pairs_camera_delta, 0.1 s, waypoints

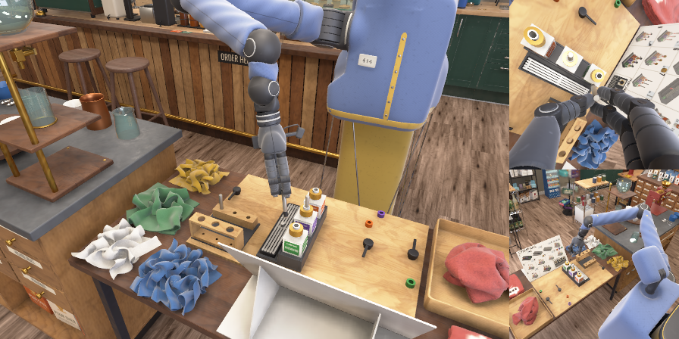R 68 52 936, 17 94 30, 2 30 -95, 0, tips 0 -11 176, 15 14 179, -15 4 175. Base. Camera 803, -1 -83 -56

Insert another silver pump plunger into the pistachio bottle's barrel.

position x=+20 y=+13 z=-13 rotation rx=-2.9 ry=+1.1 rz=-1.6 thumb thumb_x=+0 thumb_y=+9 thumb_z=-4 index index_x=+0 index_y=-12 index_z=-5 middle middle_x=+0 middle_y=-1 middle_z=+0 | base forward=+0 left=+0 turn_left=+0.0
